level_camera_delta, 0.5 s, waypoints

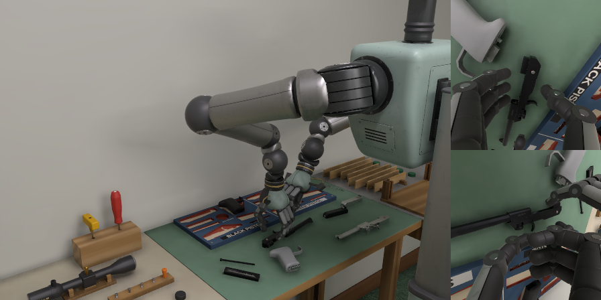R 207 676 1356, -38 82 -42, -56 -57 -61, 0, tips 0 0 145, 23 11 108, 0 11 108, -23 11 108. L 148 692 1269, 0 100 0, -84 0 55, 44, tips 0 31 145, 23 -30 146, 0 -30 147, -23 -30 146. Base. Camera 739, 0 32 95, 100 0 0

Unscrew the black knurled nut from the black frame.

R500500500t500499500i500500500m500500500r500500500 L498531500500501500501t500500499i500500500m500500500r500500500 B500500500
